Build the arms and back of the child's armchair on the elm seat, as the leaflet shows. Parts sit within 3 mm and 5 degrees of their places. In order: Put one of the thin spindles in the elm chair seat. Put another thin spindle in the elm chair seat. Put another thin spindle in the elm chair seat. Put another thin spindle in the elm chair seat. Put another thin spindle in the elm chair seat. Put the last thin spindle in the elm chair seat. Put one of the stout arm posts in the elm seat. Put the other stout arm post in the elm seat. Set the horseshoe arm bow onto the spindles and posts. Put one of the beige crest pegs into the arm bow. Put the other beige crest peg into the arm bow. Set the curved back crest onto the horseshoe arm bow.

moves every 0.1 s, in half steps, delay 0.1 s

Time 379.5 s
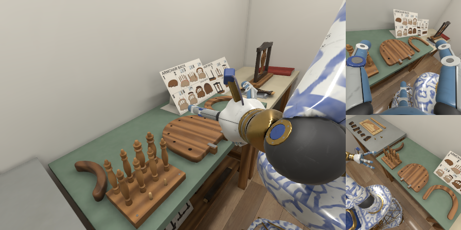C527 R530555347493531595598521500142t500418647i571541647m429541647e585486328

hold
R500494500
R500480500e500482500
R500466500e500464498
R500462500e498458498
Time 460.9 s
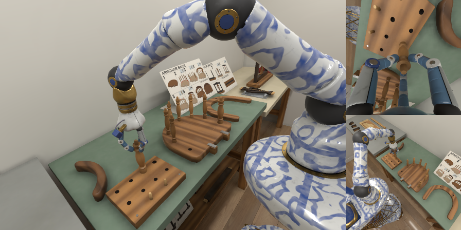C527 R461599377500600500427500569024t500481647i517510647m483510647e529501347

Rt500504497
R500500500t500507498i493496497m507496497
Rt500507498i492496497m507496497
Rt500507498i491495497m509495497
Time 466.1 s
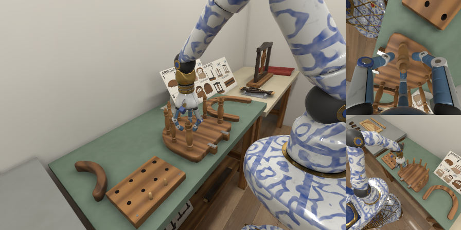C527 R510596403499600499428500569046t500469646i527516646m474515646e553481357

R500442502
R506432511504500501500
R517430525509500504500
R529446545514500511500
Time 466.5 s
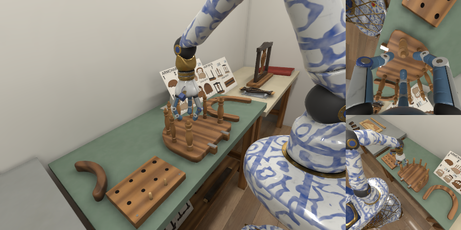C527 R511584405498600502428497569048t500468646i528516646m473516646e559478356

R539474566519500517500
R545492573522500518500
R541498567522500518500
R533500557519500515500
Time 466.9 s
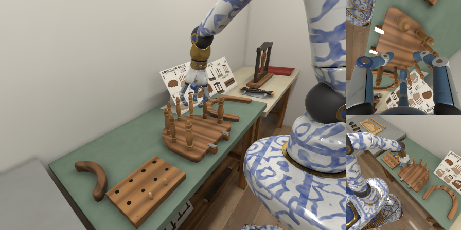C527 R520578422483597518430476567048t500468646i528516646m473516646e573473357

R524500538514500510500
R512500522
R506500509502502502500
hold
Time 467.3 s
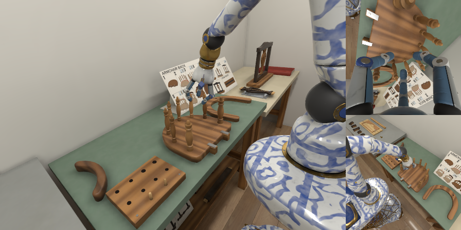C527 R523578428479595524432468566048t500468646i528516646m473516646e575473357

hold
hold
B506496500
B515488500
B523480500
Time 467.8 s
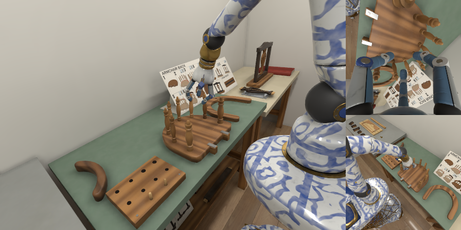C527 R522578429479595524432468566048t500468646i528516646m473516646e574473361

B530474500
R500500500 B535470500
B537469499
B535471499
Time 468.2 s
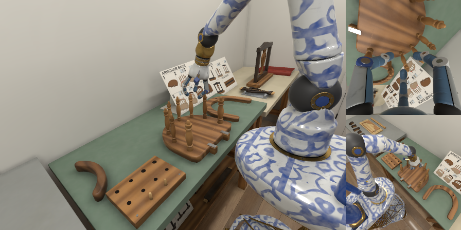C527 R520578445479595524432468566048t500468646i528516646m473516646e572473375

B530475500
B522481500
B513489500
hold
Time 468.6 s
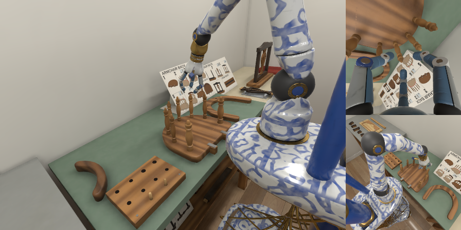C527 R518578463479595524432468566048t500468646i528516646m473516646e570473392

hold
hold
hold
hold
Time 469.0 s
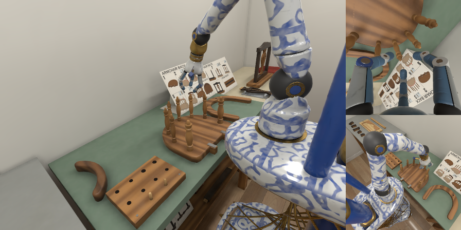C527 R518578464479595524432468566048t500468646i528516646m473516646e569473394

hold
R509502513t500494500i505503500m494503500
R520504529502498500500t500488500i510506500m489506500
R532504549504498497500t500486500i512507500m488507500
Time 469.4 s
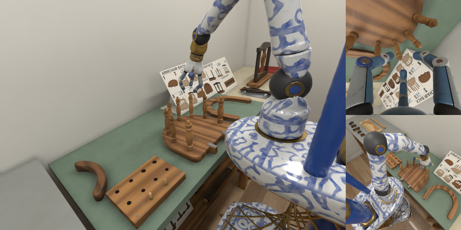C527 R518578465479595524432468566050t500467646i529517646m472516646e569473394

R543504565506496497500
R552506578509496494500
R554504581511496492500
R554504581509496492500
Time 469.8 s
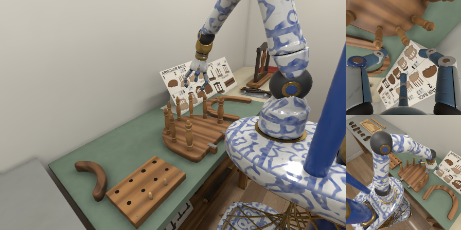C527 R529580481481594528429467562077t500453646i540523646m460523646e566475402

R555510583509498492500
R552522580507498493500
R549534576507496493500
R546548569507496493500
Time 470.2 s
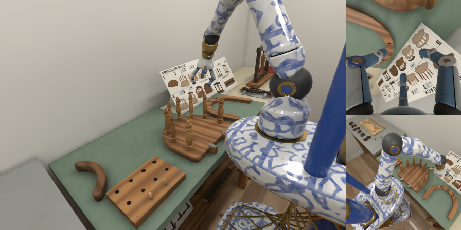C527 R540583500486594532425469558077t500453646i540524646m460523646e563481415

R542560561505496495500
R540570558505496495500
R537574554505496495500
R531572547505496495500
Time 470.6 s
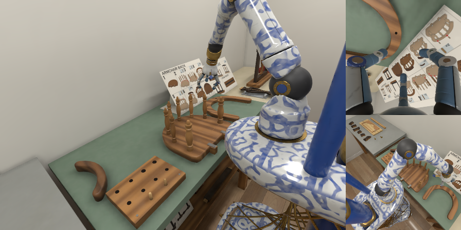C527 R549595512489593534422470555077t500453646i540524646m460523646e562487426

R526566540505496495500
R518548529
R512530518502498500500
R505514507
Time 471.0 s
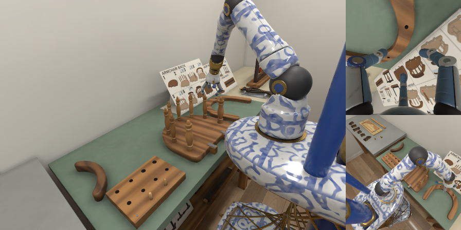C527 R555610522491593536420472552077t500453646i540524646m460523646e564497440

hold
hold
hold
R496508509491500498500e477520508
